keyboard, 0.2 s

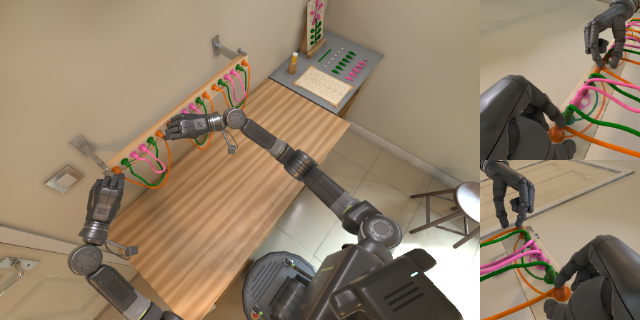R -246 639 433, -88 47 4, -42 -74 -53, 8, tips 16 30 124, 15 62 125, 7 44 75, -10 41 66, -21 39 60. L -374 640 280, -18 47 86, -45 74 -50, 8, tips 15 -30 124, 15 -63 126, 6 -43 74, -10 -41 66, -22 -39 59. Base. Camera 1100, -2 88 48, 100 2 0

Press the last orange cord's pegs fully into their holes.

R> d6 r1 s5 z9 index 0 1 0 L> d7 r1 s5 z9
